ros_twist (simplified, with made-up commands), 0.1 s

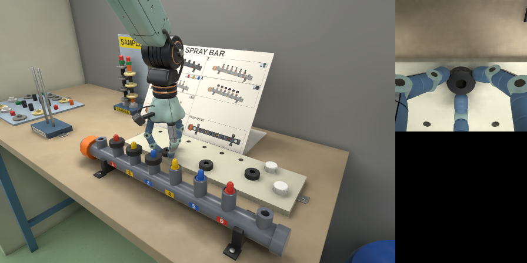R 530 103 31, -1 0 -100, 50 87 -1, 33, tips 0 -24 147, 21 12 147, -21 12 147. Base. Camera 118 -289 353, 73 52 -43, 58 -81 1

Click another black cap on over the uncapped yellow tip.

twist: {linear: {x: 0.000, y: 0.000, z: 0.000}, angular: {x: 0.00, y: 0.00, z: 0.00}}
gripper: {position: 0.017}
thumb: {thumb_x: 0.000, thumb_y: 0.053, thumb_z: -0.016}
index: {index_x: -0.054, index_y: -0.042, index_z: -0.028}
middle: {middle_x: 0.063, middle_y: -0.022, middle_z: -0.028}
cmd_vel: {linear: {x: 0.000, y: 0.000}, angular: {z: 0.00}}
